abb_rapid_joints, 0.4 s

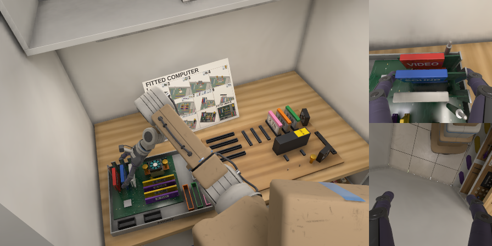R joints 153 3 -146 69 -85 72 35, 404 -243 380, 0 0 -100, 0 100 0, 126, tips 0 -74 146, 0 74 147. L joints 20 119 -93 102 -56 -5 -28, -158 698 80, -65 23 -73, 32 95 1, 116, tips 0 66 146, 0 -67 147. Torso joints 479. Base. Camera -198 0 1006, 31 61 -73, 84 -53 -9
T_ROB_R: MoveAbsJ [152.7,3.4,-145.8,68.8,-84.9,71.7,34.9], vmax, fine, tool0;
T_ROB_R: g_MoveTo 126.1;
T_ROB_R: Set_thumb [0.0,-74.4,146.1];
T_ROB_R: Set_index [0.0,73.6,146.7];
T_ROB_L: MoveAbsJ [20.4,118.6,-92.6,101.9,-55.6,-5.0,-27.8], vmax, fine, tool0;
T_ROB_L: g_MoveTo 116.2;
T_ROB_L: Set_thumb [0.0,65.9,146.5];
T_ROB_L: Set_index [0.0,-67.0,147.1];
Set_torso [479.1];
Set_base [0.0,0.0,0.0];

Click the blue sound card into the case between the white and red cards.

T_ROB_R: MoveAbsJ [152.8,3.1,-145.8,68.7,-85.0,71.9,35.0], vmax, fine, tool0;
T_ROB_L: MoveAbsJ [20.5,116.3,-93.7,100.7,-54.4,-5.5,-27.1], vmax, fine, tool0;
T_ROB_L: g_MoveTo 101.2;
T_ROB_L: Set_thumb [0.0,20.9,145.5];
T_ROB_L: Set_index [0.0,2.0,138.1];
